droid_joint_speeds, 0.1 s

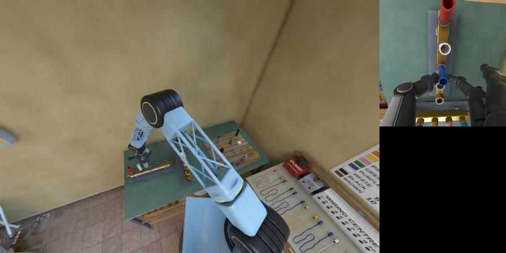R joints -45 58 13 95 -27 27 54, 480 575 162, 5 3 -100, 93 37 6, 14, tips 0 -19 175, 30 95 176, 0 19 177, -30 96 176. Torso joints 732. Base. Head 3 47. Camera 18 206 1104, 68 4 -73, 5 -100 0

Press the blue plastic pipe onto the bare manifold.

[0.00, -0.01, -0.01, 0.02, 0.00, -0.02, 0.01, 1.00, 0.000, 0.000, 0.000, 0.000, 0.000, 0.000, 0.000, 0.000, 0.000, 0.000, 0.000, 0.000, -0.002, 0.000, 0.000, 0.00, 0.00, 0.00]
